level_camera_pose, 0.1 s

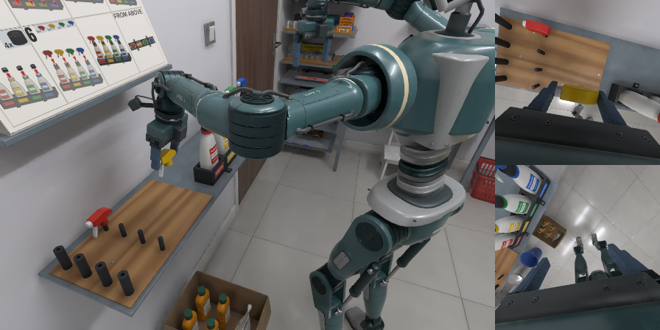R 212 256 995, 0 100 0, 87 0 49, 110. L -217 420 651, -24 97 8, 36 2 93, 74. Base. Camera 611, 0 56 83, 100 -1 0
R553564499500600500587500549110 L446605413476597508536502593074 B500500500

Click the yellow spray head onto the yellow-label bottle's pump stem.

L451599425476597508536501593062
